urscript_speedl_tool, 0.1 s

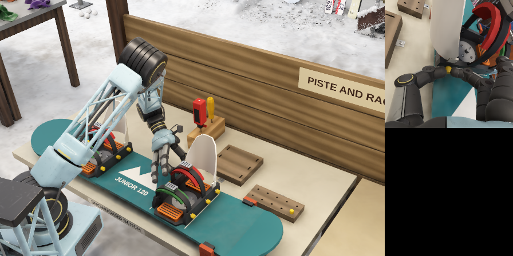R -117 1150 1337, 41 59 -70, -60 -40 -69, 7, tips 0 -17 158, 30 110 168, 0 13 160, -30 110 168. Base. Camera 1239, -4 58 81, 100 6 0

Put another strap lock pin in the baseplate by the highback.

speedl(in_tool([0.005, 0.001, 0.005, 0.00, 0.00, 0.00]), a=5)
rq_move(255)
set_thumb([0.000, 0.000, 0.000])
set_index([0.000, 0.000, 0.000])
set_middle([0.000, 0.000, 0.000])
set_ring([0.000, 0.000, 0.000])
set_base([0.000, 0.000, 0.00])
